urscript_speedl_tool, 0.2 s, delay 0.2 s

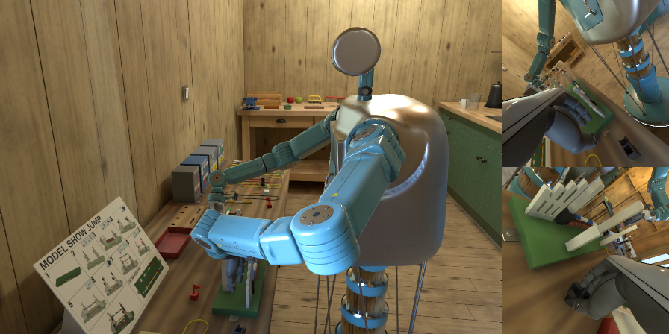R -145 681 1275, -26 96 -6, 23 0 -97, 17, tips 15 30 124, 22 62 125, 4 62 125. L -47 562 828, 0 100 0, -24 0 -97, 25, tips 16 -27 124, 22 -67 126, 4 -67 125. Base. Camera 725, 0 30 95, 100 1 0

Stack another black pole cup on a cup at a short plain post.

speedl(in_tool([-0.020, -0.004, -0.069, 0.00, 0.00, 0.00]), a=5) # right
rq_move(249) # right
set_thumb([0.000, 0.000, 0.000]) # right
set_index([0.000, 0.000, 0.000]) # right
set_middle([0.000, 0.000, 0.000]) # right
speedl(in_tool([0.000, 0.000, 0.000, 0.00, 0.00, 0.00]), a=5) # left
rq_move(187) # left
set_thumb([0.000, 0.000, 0.000]) # left
set_index([0.000, 0.000, 0.000]) # left
set_middle([0.000, 0.000, 0.000]) # left
set_base([0.000, 0.000, 0.00])
